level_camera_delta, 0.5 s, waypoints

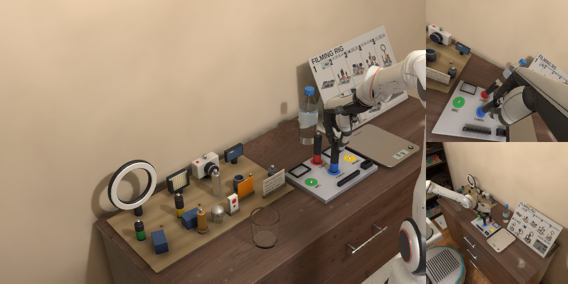R 318 931 1357, -1 100 1, -41 -1 91, 10, tips 20 44 177, 22 88 178, 10 63 99, -14 59 88, -31 57 80. Base. Camera 1862, -4 55 83, 100 7 0

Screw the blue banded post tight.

R500501500499499499495t483505499i518496499m500500500r500500500l500500500 B500500500
